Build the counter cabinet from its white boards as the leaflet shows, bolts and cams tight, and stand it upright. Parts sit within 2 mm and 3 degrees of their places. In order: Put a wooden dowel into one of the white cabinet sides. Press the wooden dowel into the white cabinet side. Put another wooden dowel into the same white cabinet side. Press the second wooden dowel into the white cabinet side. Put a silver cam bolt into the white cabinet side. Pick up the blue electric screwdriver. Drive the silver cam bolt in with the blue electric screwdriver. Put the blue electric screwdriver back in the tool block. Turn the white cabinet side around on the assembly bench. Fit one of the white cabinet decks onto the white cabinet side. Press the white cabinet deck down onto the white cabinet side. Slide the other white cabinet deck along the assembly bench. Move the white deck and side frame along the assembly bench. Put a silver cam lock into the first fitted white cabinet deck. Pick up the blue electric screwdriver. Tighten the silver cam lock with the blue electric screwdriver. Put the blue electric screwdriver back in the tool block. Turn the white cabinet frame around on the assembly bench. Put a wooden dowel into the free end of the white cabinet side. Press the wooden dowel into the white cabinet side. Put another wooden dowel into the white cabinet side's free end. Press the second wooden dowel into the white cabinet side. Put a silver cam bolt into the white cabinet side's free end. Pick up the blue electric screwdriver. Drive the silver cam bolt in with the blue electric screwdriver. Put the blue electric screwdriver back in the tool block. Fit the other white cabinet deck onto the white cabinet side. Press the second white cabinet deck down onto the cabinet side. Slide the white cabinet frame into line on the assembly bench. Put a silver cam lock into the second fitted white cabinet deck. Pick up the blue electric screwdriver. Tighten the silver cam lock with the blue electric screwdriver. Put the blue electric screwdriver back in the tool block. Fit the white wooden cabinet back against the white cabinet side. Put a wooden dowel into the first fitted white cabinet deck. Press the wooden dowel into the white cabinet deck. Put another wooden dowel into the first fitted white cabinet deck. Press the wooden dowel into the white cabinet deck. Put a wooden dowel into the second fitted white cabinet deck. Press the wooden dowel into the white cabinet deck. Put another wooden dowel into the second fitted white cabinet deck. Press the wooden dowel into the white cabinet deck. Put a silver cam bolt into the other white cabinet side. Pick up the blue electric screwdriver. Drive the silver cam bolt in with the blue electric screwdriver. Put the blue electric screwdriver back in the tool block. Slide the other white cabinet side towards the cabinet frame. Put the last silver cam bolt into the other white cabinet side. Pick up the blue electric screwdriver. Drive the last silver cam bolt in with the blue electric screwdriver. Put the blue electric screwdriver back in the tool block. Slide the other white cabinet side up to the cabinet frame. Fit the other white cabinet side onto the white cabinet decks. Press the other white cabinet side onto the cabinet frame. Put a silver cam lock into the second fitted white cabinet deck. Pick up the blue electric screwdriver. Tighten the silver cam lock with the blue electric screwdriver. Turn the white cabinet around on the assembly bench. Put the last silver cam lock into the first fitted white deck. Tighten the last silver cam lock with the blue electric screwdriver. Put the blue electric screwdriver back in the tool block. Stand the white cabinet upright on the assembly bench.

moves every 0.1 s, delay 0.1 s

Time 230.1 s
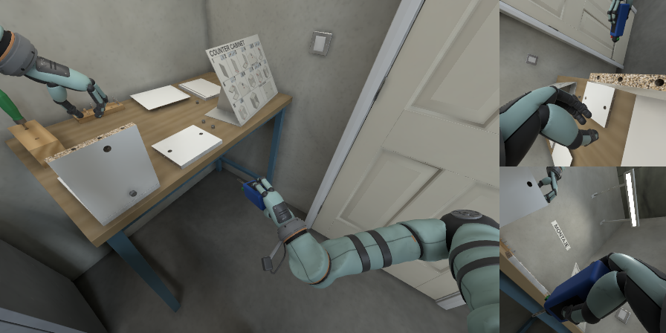C543 R505597333455539580473408529037t513510604i517559606m503559605e600581300 L414556353481596519418495443018t513476605i520445605m506446606e386541268 E486532

R455505467520482499500e467514514 L483543508493488492500
R455502467520482500500e465509516 L485543506495488492500
R455499468520481499500e463504517 L487544505496488493500
R457495469521481499500e462497517 L489544504496489494500
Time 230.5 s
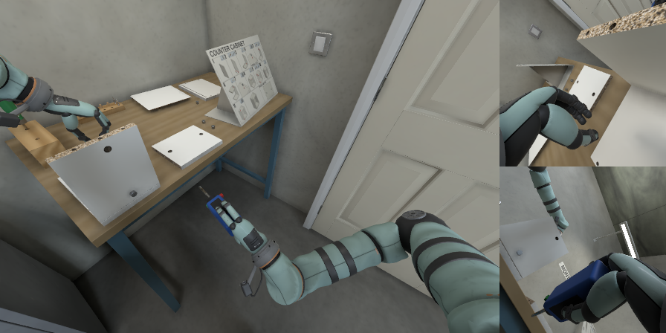C543 R484599319435516574469405494037t513510605i519559606m503560605e585587306 L407576356492599507430499429018t513476605i520445605m506446606e386550268 E486532

R461494473521482499500e463492517 L492543502496490494500
R471494483518485499500e470488515 L494536501497491496500
R481495492513489499500 L497527500498493497500
R492495498507494500500 L500513499
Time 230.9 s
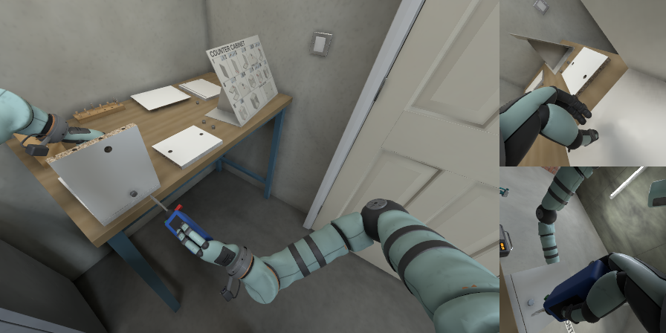C543 R469598308419498558474412461037t513510605i519559606m503560605e573583312 L404594358499600500441500419018t513476605i520445605m506446606e387558267 E486532

hold
R501497499501499500500
hold
hold
